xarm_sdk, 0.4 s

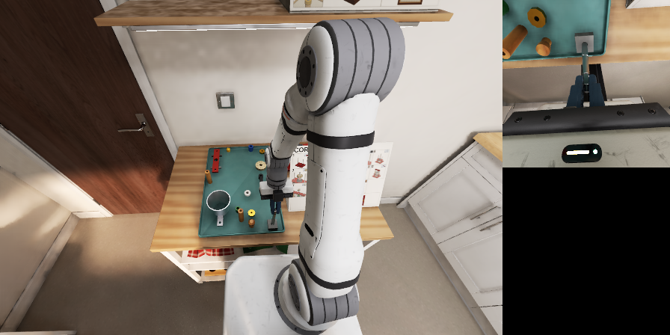R 330 45 998, -34 -2 -94, 6 -100 0, 8. Base. Head -2 50. Camera 1 147 1638, 65 -2 -76, -4 -100 0
arm.set_servo_cartesian([330.0, 45.1, 998.0, 179.9, 19.8, 3.3])
arm.set_gripper_position(61)
base.move(0.0, 0.0, 0.0)
head.move(-2.1, 49.7)

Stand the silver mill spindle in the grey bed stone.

arm.set_servo_cartesian([330.1, 45.1, 1005.8, 179.9, 19.8, 3.3])
arm.set_gripper_position(0)
